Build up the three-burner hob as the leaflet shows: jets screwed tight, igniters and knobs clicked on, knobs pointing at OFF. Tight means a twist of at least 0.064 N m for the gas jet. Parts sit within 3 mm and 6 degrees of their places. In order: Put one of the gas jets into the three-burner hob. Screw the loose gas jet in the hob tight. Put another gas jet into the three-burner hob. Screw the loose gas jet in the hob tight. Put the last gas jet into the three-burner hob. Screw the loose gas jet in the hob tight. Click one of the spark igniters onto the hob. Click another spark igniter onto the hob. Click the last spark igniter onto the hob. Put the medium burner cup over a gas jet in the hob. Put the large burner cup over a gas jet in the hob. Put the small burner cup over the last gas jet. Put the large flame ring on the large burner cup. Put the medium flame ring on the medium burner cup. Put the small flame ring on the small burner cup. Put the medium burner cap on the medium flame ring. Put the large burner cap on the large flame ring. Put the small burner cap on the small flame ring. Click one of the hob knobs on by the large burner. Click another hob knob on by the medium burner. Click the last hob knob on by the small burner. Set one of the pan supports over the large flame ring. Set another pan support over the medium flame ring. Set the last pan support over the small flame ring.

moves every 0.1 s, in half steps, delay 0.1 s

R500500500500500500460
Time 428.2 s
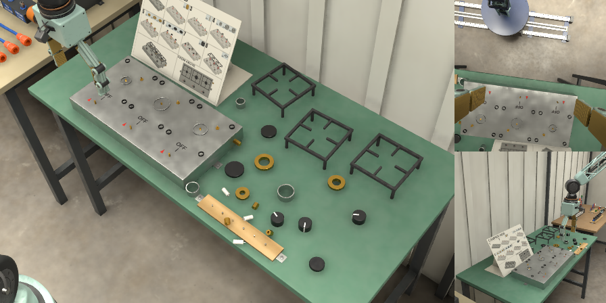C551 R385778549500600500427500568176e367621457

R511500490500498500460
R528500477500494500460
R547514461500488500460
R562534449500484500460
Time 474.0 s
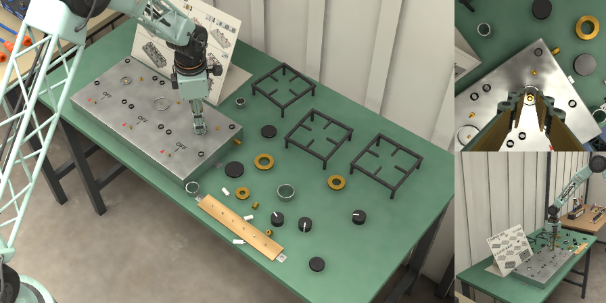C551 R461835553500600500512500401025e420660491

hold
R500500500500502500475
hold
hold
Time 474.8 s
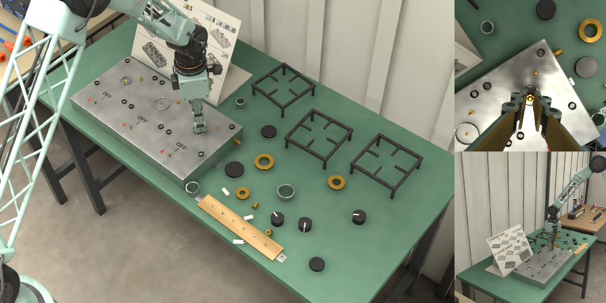C551 R461835553500600500514500401014e420660491

R500500500500544500500
R500500500500572500500
R500500500500582500500
R500500500500582500500
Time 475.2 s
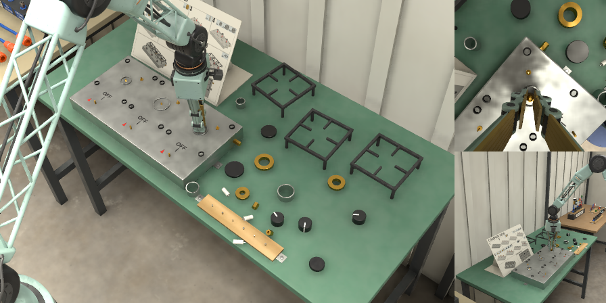C551 R461835553500600500476500403013e420660491

R500500500500582500500
R500500500500582500500
R500500500500582500500
R502500501500584500500
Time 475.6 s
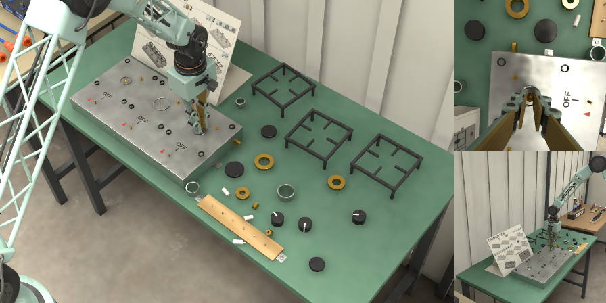C551 R461836553500600500424500435013e420660491

R502500501500582500500
R502500501501582498500
R502498501501582498500
R502498501500582500500
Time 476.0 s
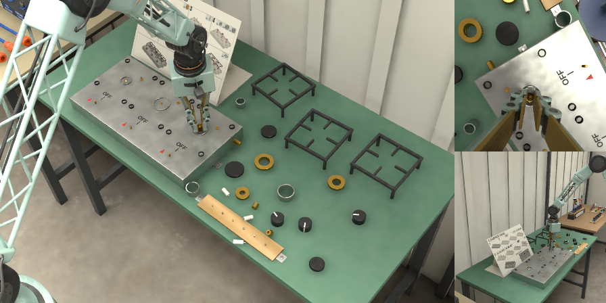C551 R461836553500600500400500492013e420660491

R502498501502582501500
R502498501501582498500
R502498501500582500500
R502498501500584500500
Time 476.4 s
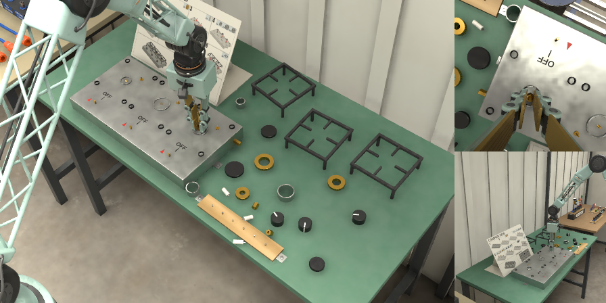C551 R461836553500600500414500551013e420660491

R502498501503584499500
R502498501501582498500
R504498500500582500500
R504498500500582500500
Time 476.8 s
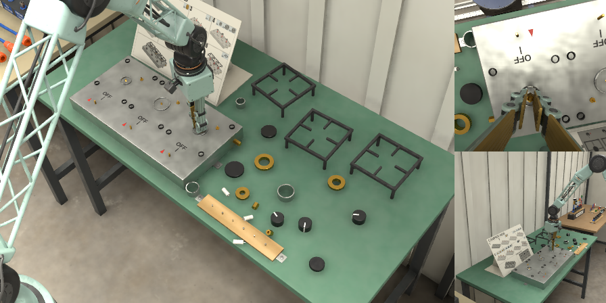C551 R461836553500600500460500592013e420660491

R503498499501582498500
R503498499501582498500
R503498499500584500500
R503498499502584501500
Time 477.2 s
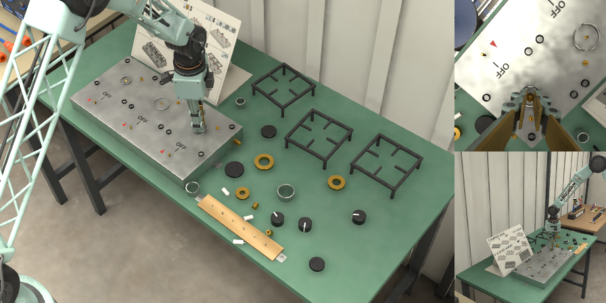C551 R461836553500600500521500598013e420660491

R503498499501582498500
R503498499500582500500
R503498499500582500500
R504498498501582498500
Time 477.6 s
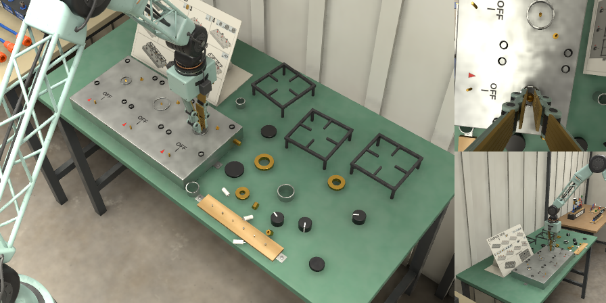C551 R461836554500600500574501567013e420660491

R503498499501582498500
R503498499500582500500
R503498499500582500500
R501498498500584500500
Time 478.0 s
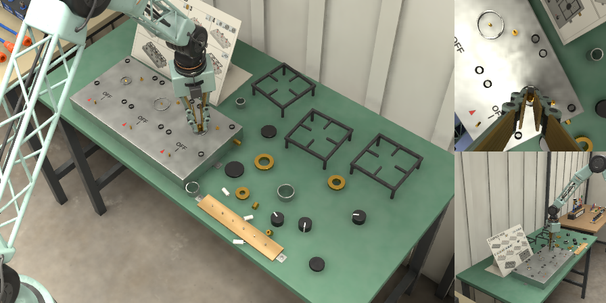C551 R461836554500600500599500511013e420660491

R501498498500582500500
R501498498500558500500
R501498498500524500500
hold
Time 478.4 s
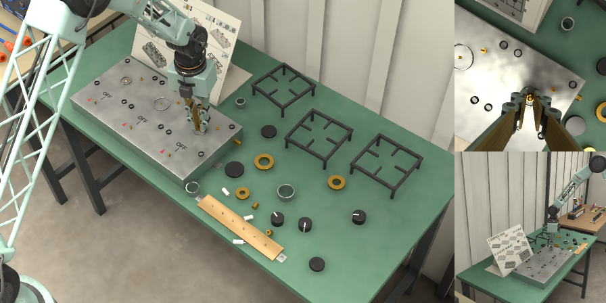C551 R461836554500600500593500463013e420660491

R501498498
R501498498500500500511
hold
hold
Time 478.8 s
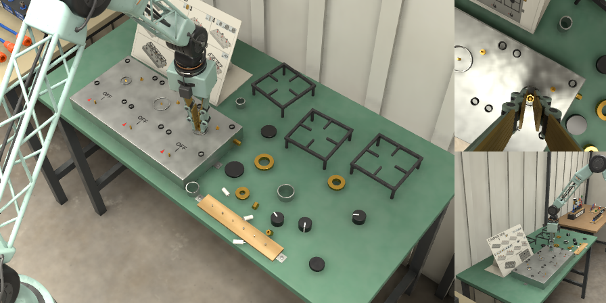C551 R461836554500600500592500462013e420660491

hold
R500500500500498500500
R500500500500474500500
R500500500500442500500
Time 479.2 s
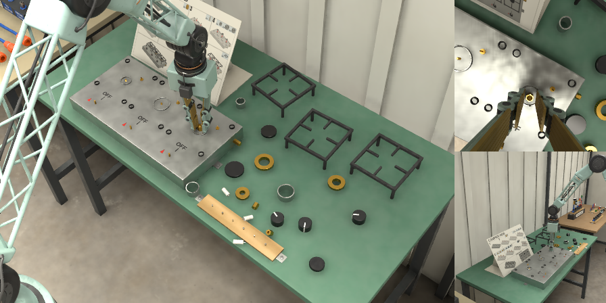C551 R461835553500600500593500464025e420660490

R500500500500422500500
R500500500500416500500
R500500500500416500500
R500500500500418500500
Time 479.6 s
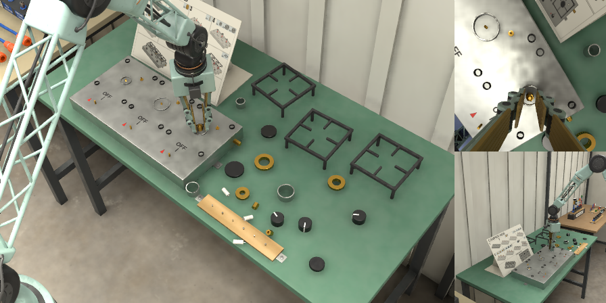C551 R461835553500600500598500521025e420660490

R500500500500418500500
R500500500500418500500
R500500500500418500500
R500500500500418500500
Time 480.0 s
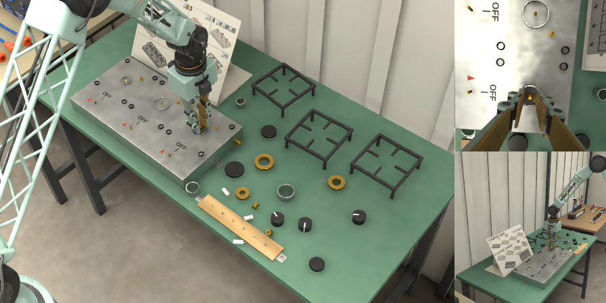C551 R461835553500600500567500574025e420660490

R500500500500418500500
R500500500500416500500
R500500500501418498500
R500500500501418498500
